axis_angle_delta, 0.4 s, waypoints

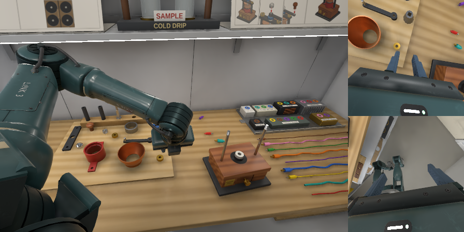R 291 -299 1080, 0 0 -100, 0 -100 0, 110. L 408 277 860, 33 32 -89, 70 -72 0, 34. Base. Head 35 35. Camera 102 50 1258, 67 46 -58, 57 -82 0

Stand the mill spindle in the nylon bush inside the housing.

right position: 0.0 0.0 0.0; rotation: -0.99 -0.16 -0.01 0.1
left position: 2.0 14.8 -0.9; rotation: -0.06 0.03 -1.00 1.5; gripper: 3.4
base: 0.0 0.0 0.0
head: -0.1 0.0
